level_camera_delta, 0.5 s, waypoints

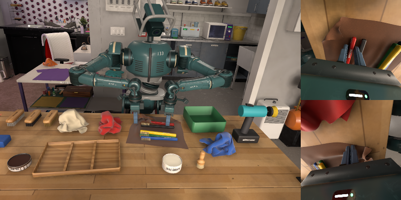R -48 587 973, 4 100 0, -3 0 100, 2. L 128 587 968, 0 100 1, -11 1 -99, 21. Base. Camera 604, 2 43 90, 100 -6 0

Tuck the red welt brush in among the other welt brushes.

R500505500500500500504 L499500501499500499479 B500500500
